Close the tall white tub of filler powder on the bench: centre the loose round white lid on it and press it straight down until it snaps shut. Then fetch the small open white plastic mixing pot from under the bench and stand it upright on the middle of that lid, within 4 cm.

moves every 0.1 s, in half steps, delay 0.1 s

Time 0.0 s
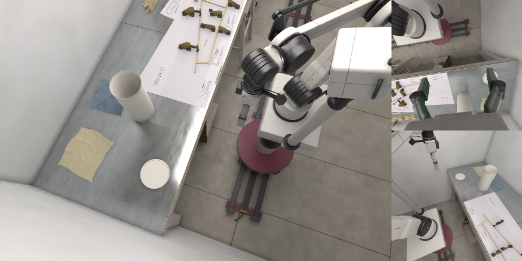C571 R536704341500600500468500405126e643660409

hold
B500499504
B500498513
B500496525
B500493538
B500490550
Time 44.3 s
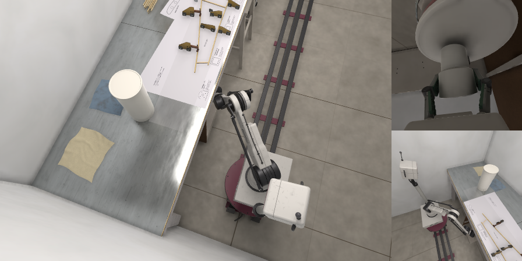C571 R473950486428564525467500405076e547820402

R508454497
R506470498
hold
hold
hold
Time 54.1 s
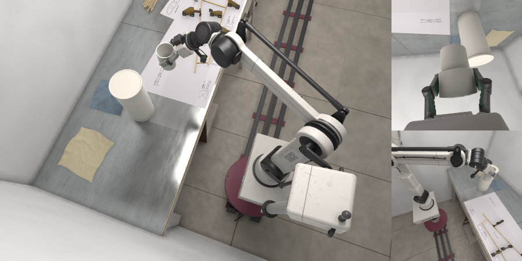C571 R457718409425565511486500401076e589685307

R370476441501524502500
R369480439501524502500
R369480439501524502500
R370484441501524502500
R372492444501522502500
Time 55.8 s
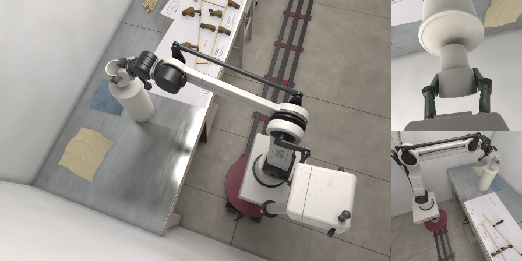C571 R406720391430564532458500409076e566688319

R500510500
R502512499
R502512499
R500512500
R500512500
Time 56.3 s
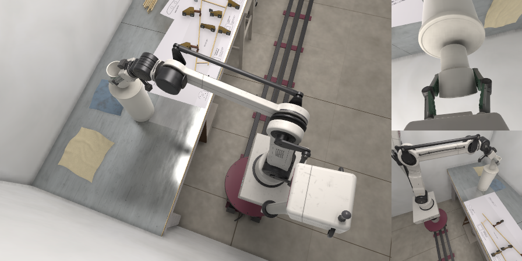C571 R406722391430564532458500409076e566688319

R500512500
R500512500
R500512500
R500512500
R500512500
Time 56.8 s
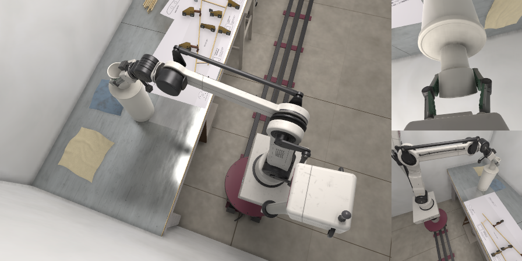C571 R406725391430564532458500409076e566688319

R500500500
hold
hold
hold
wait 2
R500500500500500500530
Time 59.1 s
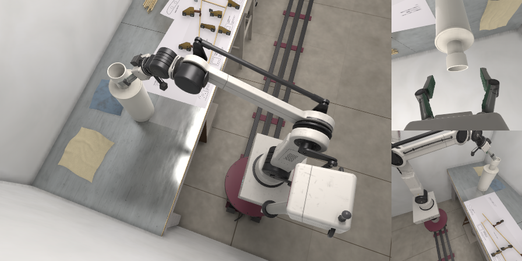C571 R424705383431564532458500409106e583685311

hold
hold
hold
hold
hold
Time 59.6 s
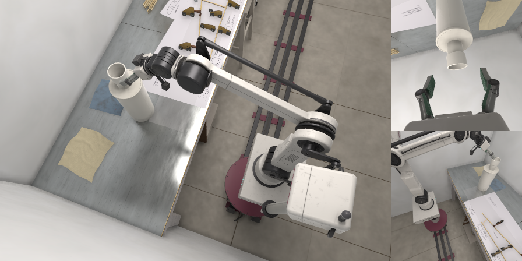C571 R427703382430564532458500409106e585685310

hold
hold
hold
hold
hold
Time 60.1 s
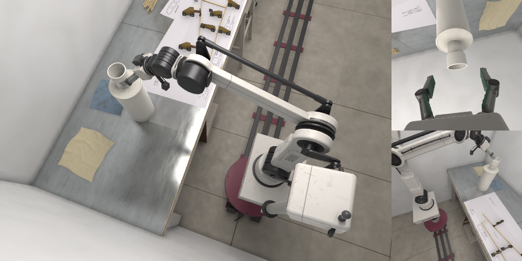C571 R427703382430564532458500409106e585685310

done
